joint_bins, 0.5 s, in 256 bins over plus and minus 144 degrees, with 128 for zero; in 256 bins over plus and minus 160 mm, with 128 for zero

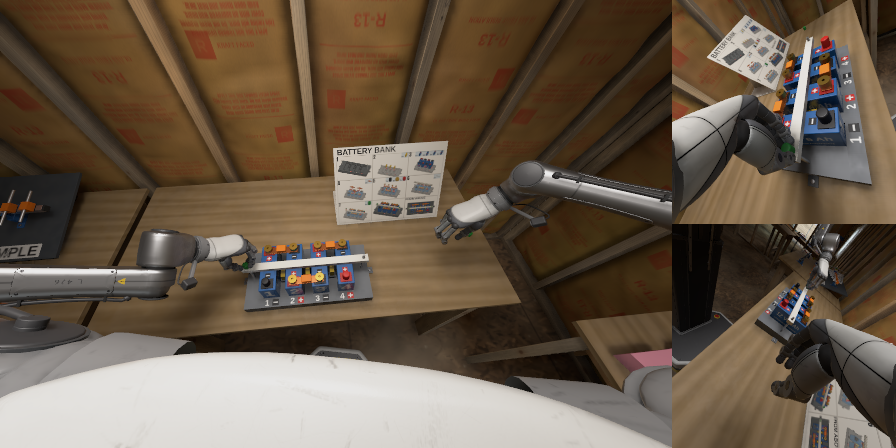R joints 51 76 -67 111 115 -55 -70, 503 -302 193, 0 0 -100, -20 98 0, 28, tips 15 28 134, 26 72 136, 7 73 135, -11 44 71. L joints 21 87 -78 132 7 -21 50, 385 308 134, 0 0 -100, -69 72 0, 11, tips 16 -36 134, 26 -62 135, 7 -64 135, -11 -47 61. Torso joints 924. Base. Head 5 55. Camera 126 7 761, 57 5 -82, 9 -100 0

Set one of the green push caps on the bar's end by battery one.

128 128 128 128 128 128 128 69 128 128 128 128 128 128 128 128 128 128 128 128 128 128 128 128 128 128 128 36 126 135 129 129 123 129 128 125 128 128 128 128 128 128 128 128 128 128
